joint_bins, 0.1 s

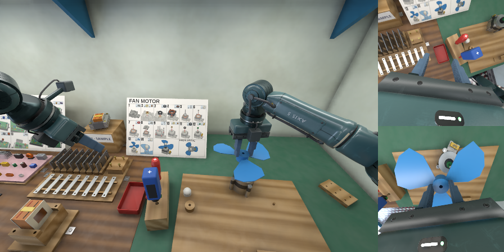R joints 80 30 -71 81 -100 103 41, 531 -160 222, -1 0 -100, 14 -99 0, 36. L joints 127 78 -115 121 95 -66 13, 446 288 312, 44 -25 -86, -50 -86 0, 56. Torso joints 437. Base. Camera 119 4 586, 84 4 -54, 5 -100 0

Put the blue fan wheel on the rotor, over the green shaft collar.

127 134 128 129 128 127 111 71 128 128 128 128 128 128 128 130 128 128 128 128
